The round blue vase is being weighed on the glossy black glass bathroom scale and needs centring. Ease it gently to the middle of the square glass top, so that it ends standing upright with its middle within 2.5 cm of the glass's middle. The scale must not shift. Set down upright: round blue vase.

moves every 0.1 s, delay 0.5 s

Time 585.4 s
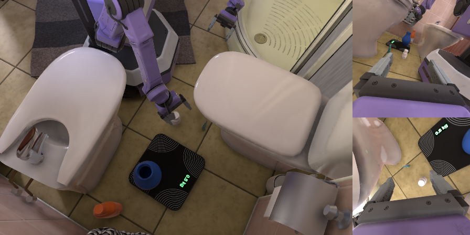C569 R502757356542590490422530445094e463630392 L550770473451507413414480547094e536700552

hold
R497502496499502500500e507502504
R491504490497504501500e518505511
R481509480494508503500e531511514
R470514469491513504500e542518514
R461518459488517505500e550527510
R454520454486520505500e554535506
R450521453484520506500e554543502
R447521453484521506500
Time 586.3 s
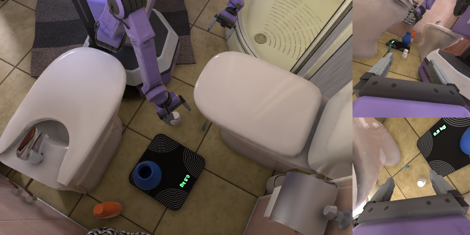C569 R499758354541590486420528447094e467632394 L550770473451507413414480547094e536700552

R446521454484521507500
R446520453484521507500
R451519454484520506500
R458518454485519506500
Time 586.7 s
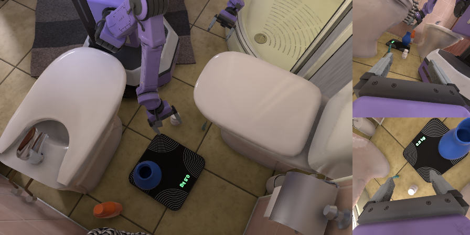C569 R488763343533590470411520459094e478638396 L550770473451507413414480547094e536700552

R470515460488516504500e518544486
R482511468491512503500
R491507479495508502500
hold
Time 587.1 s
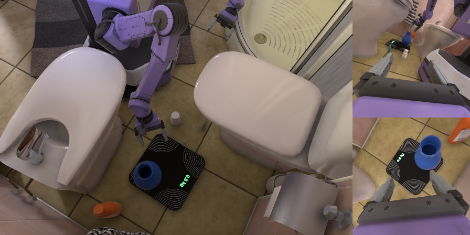C569 R470771326516584448402506480094e496658392 L550770473451507413414480547094e536700552

hold
hold
hold
R501506492499500500500
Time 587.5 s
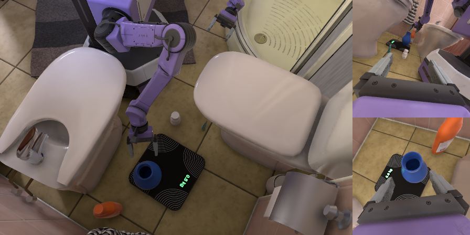C569 R462775315504578437400501494094e501670388 L550770473451507413414480547094e536700552

R501513484
R502523472
R502528464
R502529462
R502527465
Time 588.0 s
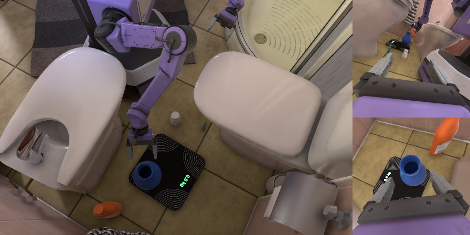C569 R462775314503577436400500496094e501671388 L550770473451507413414480547094e536700552

R501520473
R501514481
R500507489
hold
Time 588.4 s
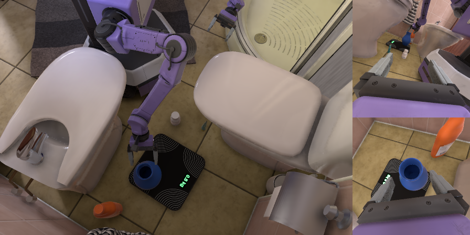C569 R462782305503577436400500496094e500679380 L550770473451507413414480547094e536700552

hold
hold
R500500500500500500461
hold
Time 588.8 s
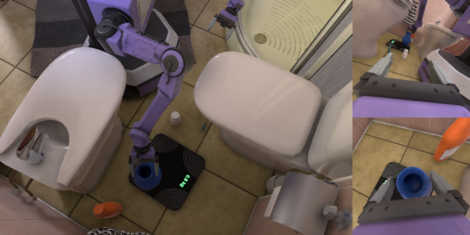C569 R463789296503577436400500496094e498685375 L550770473451507413414480547094e536700552

hold
hold
hold
hold
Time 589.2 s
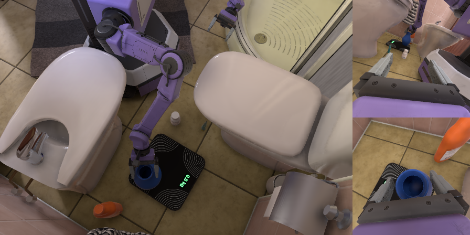C569 R463789296503577436400500496093e498685374 L550770473451507413414480547094e536700552

hold
hold
R501500500
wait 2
R502497500
R504494501
R511492504e502489507
R519489507e505486513
R529490511e509487521
R536491515e511489526
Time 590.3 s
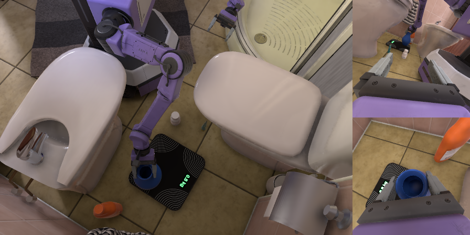C569 R463789296503577436400500496075e498685374 L550770473451507413414480547094e536700552

R540494517e512493529
R541495517e511494529
R537498515e509496525
R532500513e507499520
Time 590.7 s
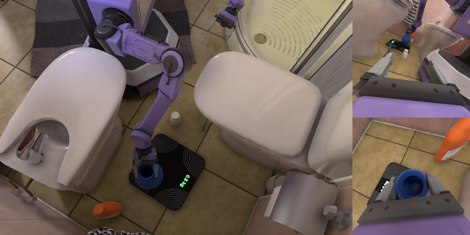C569 R467787297502577436400500496075e499682378 L550770473451507413414480547094e536700552

R523501509e505502514
R515502507e503503508
Re501502503
R503499502
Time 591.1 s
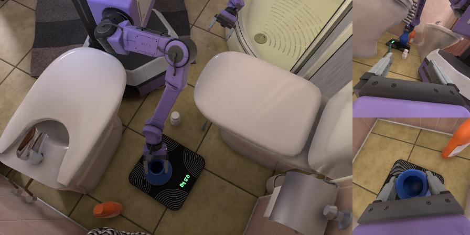C569 R479786302502577436400500496075e503680387 L550770473451507413414480547094e536700552

hold
hold
hold
hold
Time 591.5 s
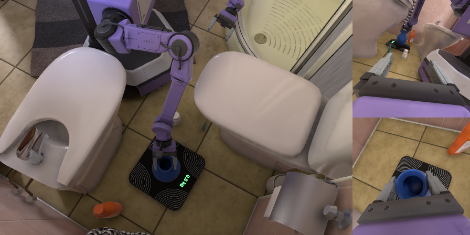C569 R486787305502577436400500496075e505681390 L550770472451507413414480547094e536700552

hold
hold
R499496501
hold
hold
R500497500
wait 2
R500501501
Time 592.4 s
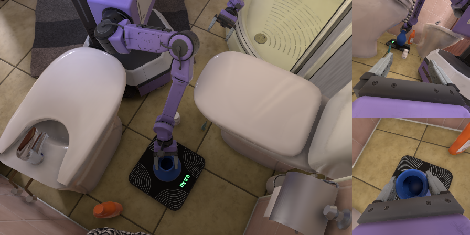C569 R486787305503577436400500496075e504680390 L550770472451507413414480547094e536700552

R500503501
R500505501
R500504500
R500502500
hold
R500501501
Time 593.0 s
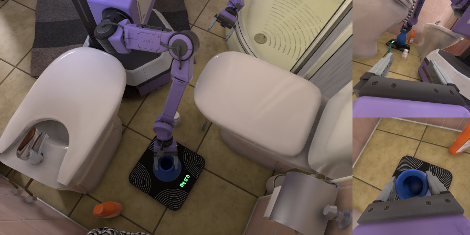C569 R486787305503577436400500496075e505681390 L550770473451507413414480547094e536700552

hold
hold
R500503500500500501519
hold
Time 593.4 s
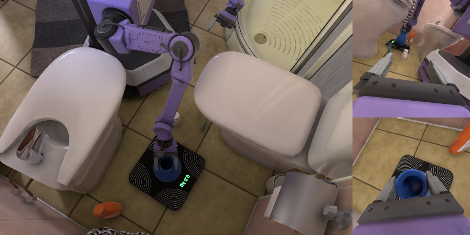C569 R486789305503577436400500496075e505682390 L550770473451507413414480547094e536700552

hold
R500499500
hold
R500497501
R500491506
R499483514
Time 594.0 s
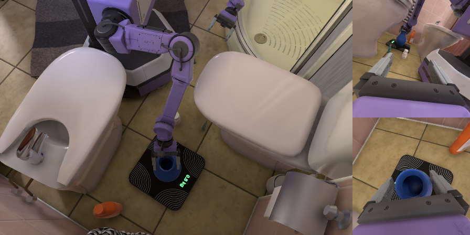C569 R486790305502577436400499496094e505683390 L550770473451507413414480547094e536700552

R499470526
R498459537
R499451543
R498450544
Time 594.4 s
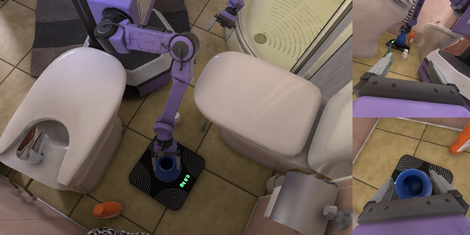C569 R486789305502577436400499496094e505683391 L550770473451507413414480547094e536700552

R498458538e484455539
R498468529
R498481517
hold
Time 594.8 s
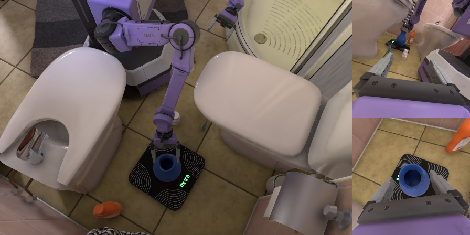C569 R486778315502576436400499496094e505672401 L550770473451507413414480547094e536700552

hold
hold
hold
hold
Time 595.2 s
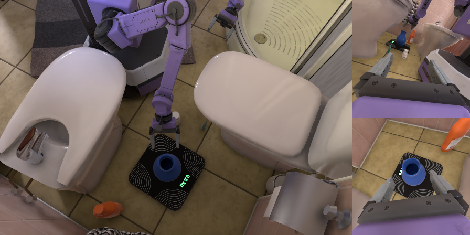C569 R486766325502576436400499496094e500660412 L550770473451507413414480547094e536700552

hold
R501500500
hold
hold
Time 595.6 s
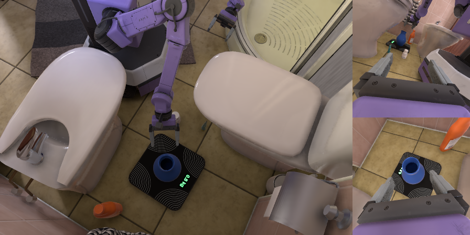C569 R485766326502577436400499496094e500659413 L550770473451507413414480547094e536700552

hold
hold
hold
hold
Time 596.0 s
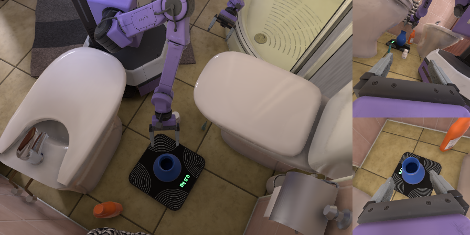C569 R486766326502577436400499496094e500659413 L550770473451507413414480547094e536700552

hold
hold
hold
hold
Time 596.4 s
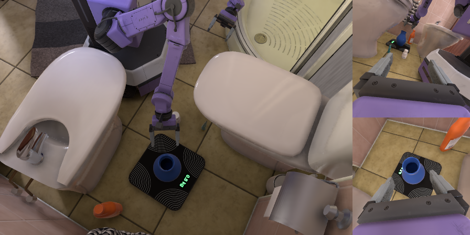C569 R486766326502577436400499496094e500659413 L550770473451507413414480547094e536700552

done
